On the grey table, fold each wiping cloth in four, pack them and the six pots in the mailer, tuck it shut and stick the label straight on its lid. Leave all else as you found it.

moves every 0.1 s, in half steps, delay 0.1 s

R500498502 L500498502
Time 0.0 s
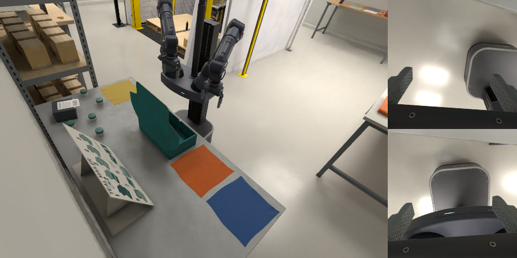C543 R475678566500600500421500561110e459591637 L540682504500600500421500561110e568594572

R486484512498502502500
R465464527497506504500
R453448539495508503500
R448442542495508503500
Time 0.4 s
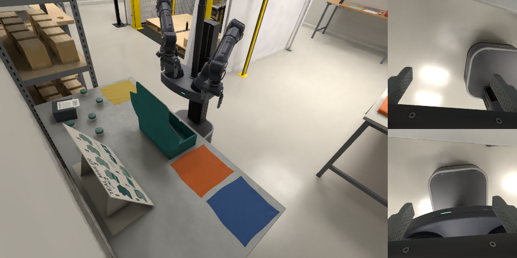C543 R471673569499600499423500563110e457590641 L540682504500600500421500561110e568594572

R447442540495508505500
R447444538497508506500
R449444538497506506500
R449444540495508505500
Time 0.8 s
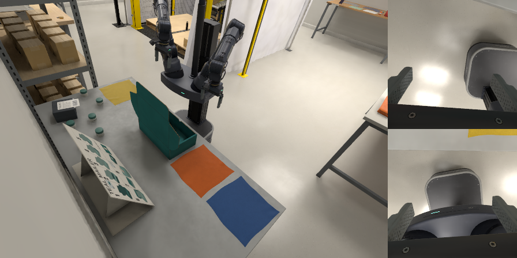C543 R460661577496600496426500568110e450590654 L540682504500600500421500561110e568594572

R449444540495508505500
R449444540497508506500
R449444538497508506500
R449444538495508505500
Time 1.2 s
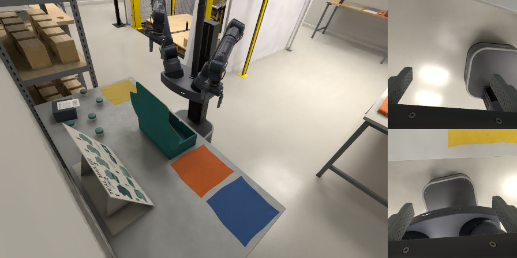C543 R449650585492599493430500572110e444593665 L540682504500600500421500561110e568594572

R449444540495508505500
R447444540497508506500
R449444538497508506500
R449444538495508505500
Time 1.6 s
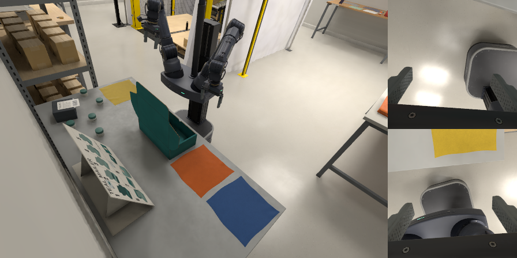C543 R438638592488599490434500576110e440596674 L540682504500600500421500561110e568594572

R449444540495508505500
R449444540497508504500
R463458528497506504500
R481480515
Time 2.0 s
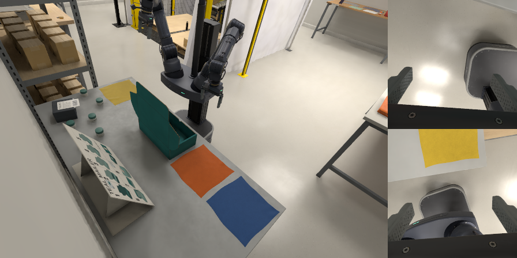C543 R427626600485598487439500579110e438598679 L540682504500600500421500561110e568594572

R497496504
hold
hold
hold
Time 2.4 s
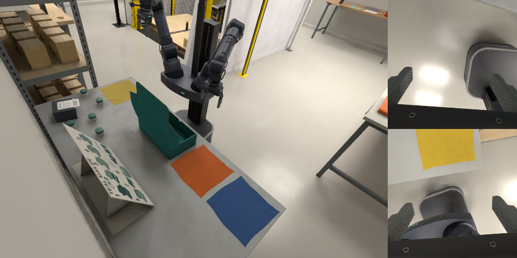C543 R426625601483598487439500580110e438599680 L540682504500600500421500561110e568594572

hold
hold
R502498502
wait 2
R502500502
B501495497
B503483488
B505468476
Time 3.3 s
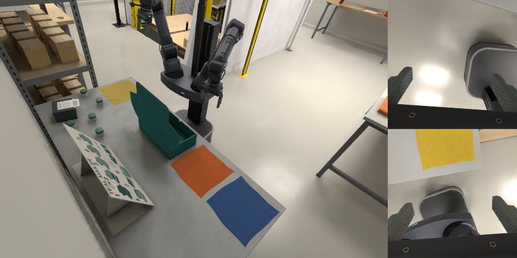C543 R425625602483598487440500580110e438599681 L539682504500600500421500562110e567594572

B507455467
B507448462
B508446460
B507452465
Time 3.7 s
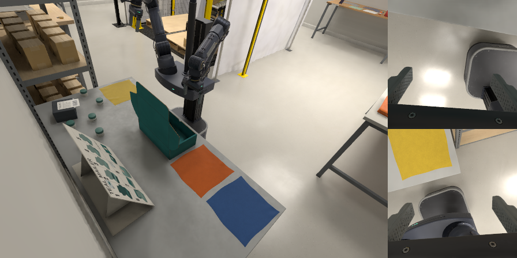C543 R405625621482598489448500585110e427599696 L509682513500600500428500569110e546594576

B506462472
L504500501 B503477483
hold
hold
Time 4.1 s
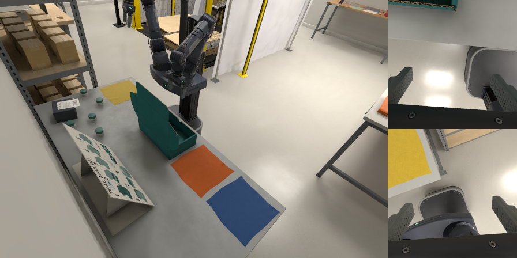C543 R392625636482598490454501589110e418599711 L488682521500600500433500574110e528594582

hold
hold
hold
hold
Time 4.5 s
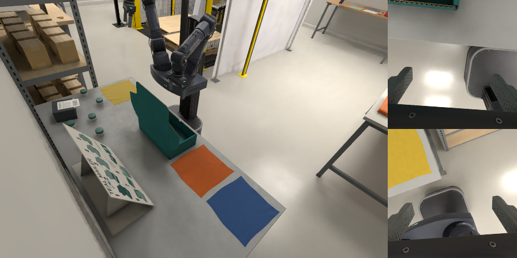C543 R393625635482598490454500589110e419599711 L489682520500600500433500574110e527594582

hold
R495518481502496498460 L467494515500500500460
R491538460503494496460 L434488529500500500460
R487550447503492494460 L415486536500500500460
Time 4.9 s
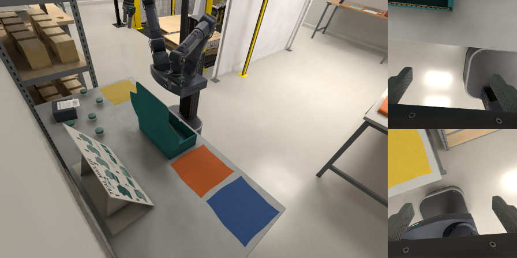C543 R392628633483598491452500588110e419598710 L484681522500600500433500574110e527594582

R486546449503492494500 L419488535
R486546451503492494500 L419488537500500500460
R488546449503492496460 L419486537500500500460
R488546451503492496460 L419486535500500502467
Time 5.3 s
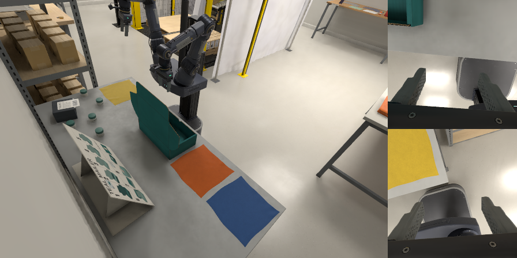C543 R389638621487599493448499585073e421594700 L467679530501600500433501574066e524595578

R488546449503492494500 L417486537
R488546451503492494500 L419488537
R486546451503492496500 L419486537
R488546451503492496500 L421486535
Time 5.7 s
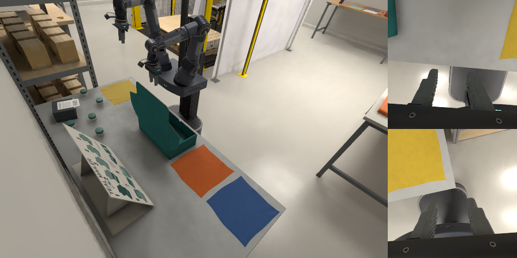C543 R386648611491600495443499582040e422592687 L449676537500600500433500574040e517595572

R488546449503492494500 L417486537
R488544451501494494500 L419488535
R488546451501492494500 L419486537
R488546451503492496500 L419486537
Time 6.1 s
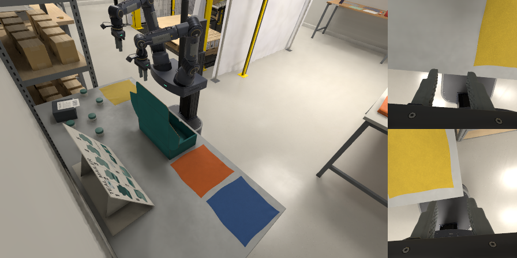C543 R384658600495600497438500579040e421591673 L432674544500600500433500574040e506597568

R486546451503492496500 L421486535
R488546449503492494500 L419486535
R490542454503492494500 L425488534
R492526472 L451492524
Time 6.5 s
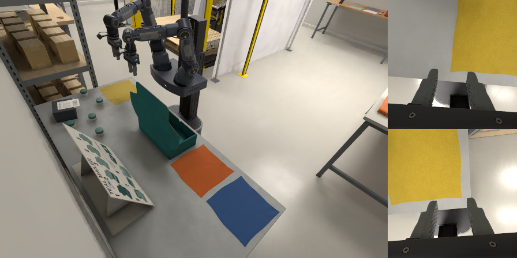C543 R381668589499600500434500575040e418594659 L415671551500600500433500574040e493600565

R499508492
hold
hold
hold
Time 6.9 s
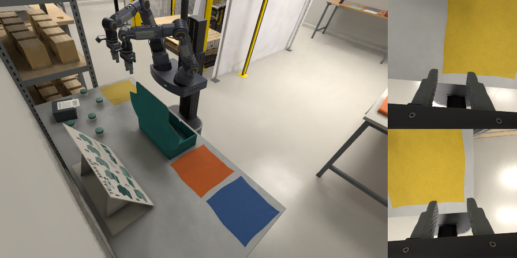C543 R380670586500600500432500574040e417596654 L410670553500600500433500574040e487601565

hold
R500498502
R500498502
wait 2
R486524489502500498500 L486524487502500498500
R469550477505500497500 L472550475505500495500
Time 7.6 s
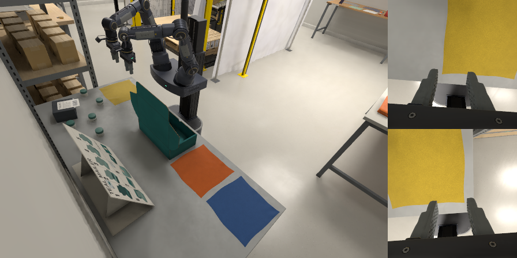C543 R380670586500600500433500574040e417596654 L410670553500600500433500574040e487601565

R459564467505500495500 L461566465505500493500
R463560467503500494500 L463560467505500495500
R464558472505500495500 L465558470505500497500
R464558472505500495500e470550438 L467558468505500497500
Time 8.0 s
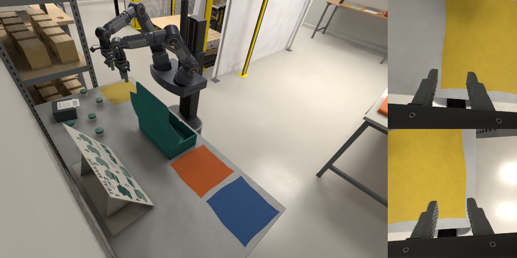C543 R372684579504600504433500574040e411603642 L402684546505600504433500574040e476608560

R462560471505500495500 L465560468503500494500
R462560471503500494500 L465560468503500494500
R464560472503500494500 L465558470505500495500
R466556472503500494500 L468556470505500495500
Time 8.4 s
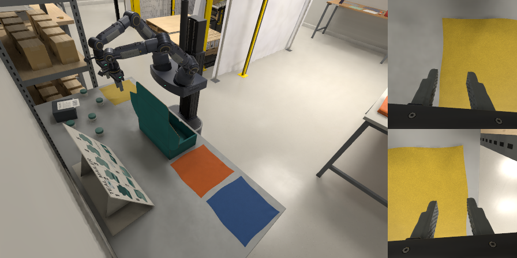C543 R363696573509599508433500574040e404614631 L395696539509599508433500574040e465619556

R479534482502500498500 L481536483
R493512495 L495512495
hold
hold
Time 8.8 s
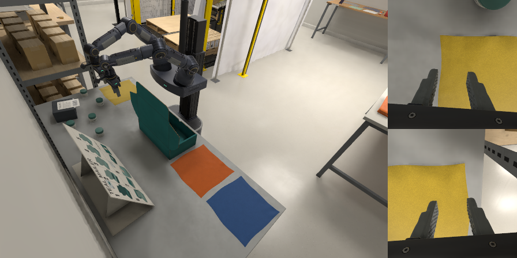C543 R360703570510599509433500574040e399623625 L391703535511599509433500574040e458627554

R502498500500500500500
hold
hold
L502496502
hold
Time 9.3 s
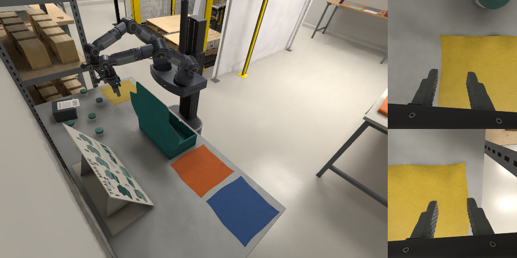C543 R360703570510599509433500574040e399623624 L391703535510599509433500574040e458627554

hold
hold
R488520490498500502500 L487520492498500502500
R477540478495500503500 L477542482497500506500
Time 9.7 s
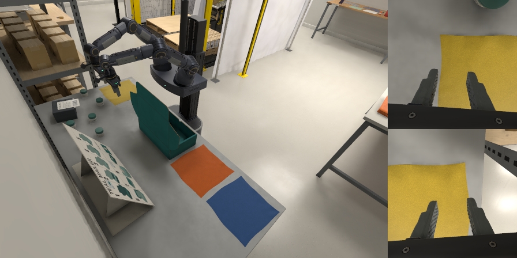C543 R360703569510599509433500574040e399622625 L391703535510599509433500574040e458627554

R475550478495500505500 L475550480495500505500
R483540483495500505500 L484540485495500505500
R491530492 L491530494
R496526497 L498528498
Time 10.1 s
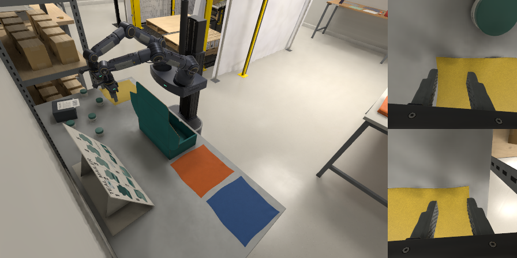C543 R355712565507600506433500574040e397629621 L386712531507600506433500574040e454633553

R500522500500500502500 L500520500
R500516500 L502516500
R502508502
hold
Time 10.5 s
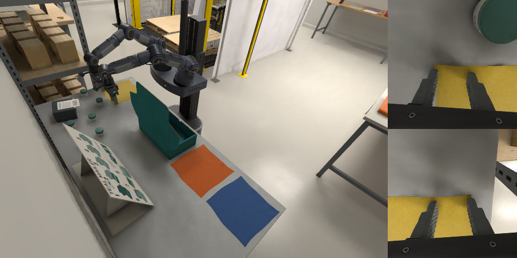C543 R354717564506600506433500574040e396631620 L386717531507600506433500574040e453635552

L500498502
hold
hold
R500502500 L502500502
R500504500 L502504502
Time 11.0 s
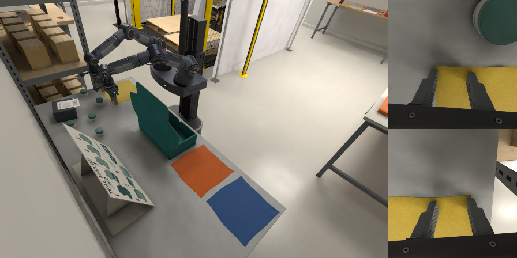C543 R354717565506600506433500574040e396631620 L386717531507600506433500574040e453635552

R502504502 L502506500
R502506502 L502504500
L502504500
hold
hold
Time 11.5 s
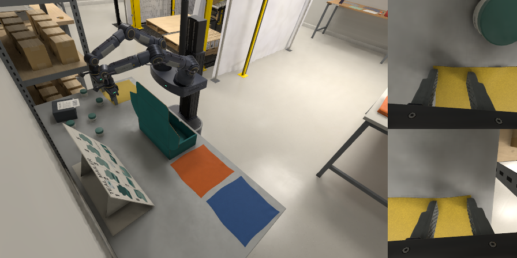C543 R354717564506600505433500574040e396632620 L386717531506600506433500574040e453636552

R502506500500500500490 L502504502500500500490
R504504499 L499502504
R506504499 L499502506
R507504497 L497502506
L499502504
hold
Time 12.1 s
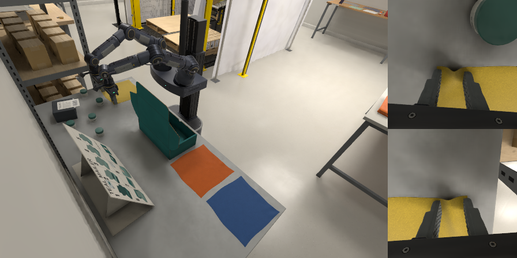C543 R355717564506600505433500574030e396632619 L385717532506600506433500574030e453636552

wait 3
R504504501500500498490 L501502504500500500490
R506504499 L499502506
R507504497 L499502506
R506504499502500500500 L499502506
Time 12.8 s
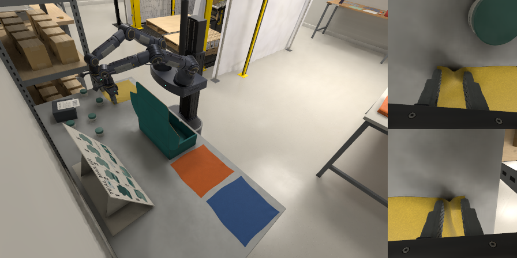C543 R355717563507600505433501574020e396632619 L385717532506600506433500574028e453636552

R504504501
R504504501500500500500
L502502502
hold
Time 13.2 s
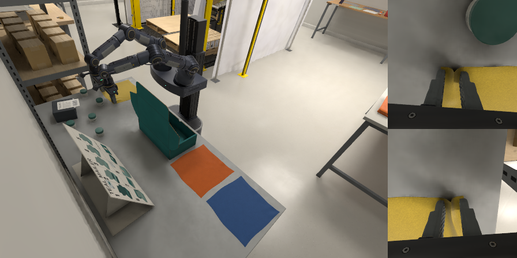C543 R356717563506600506433500574020e397632619 L384717533506600506433500574020e452636553

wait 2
R504504501500500500490 L501502504500500500490
R506504499500500500490 L499502506500500500490
R506502499500500500490 L499502506500500500490
R506502499 L499500506
hold
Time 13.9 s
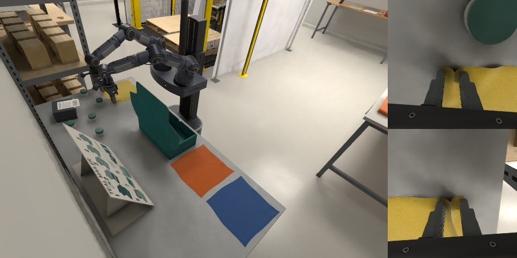C543 R356717562506600505433500574020e397632619 L384717533506600506432500574020e452636553

hold
hold
hold
hold
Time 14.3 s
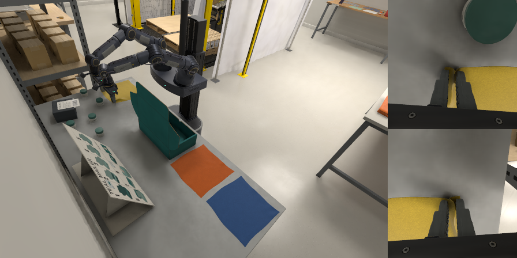C543 R357717562506600505433500574010e397632619 L384717534506600506432500574010e452636553

R502502502502500498495 L502500502500500500495
R502502502502500498495 L500500502500500500495
R499502504 L502502500500500498495
hold
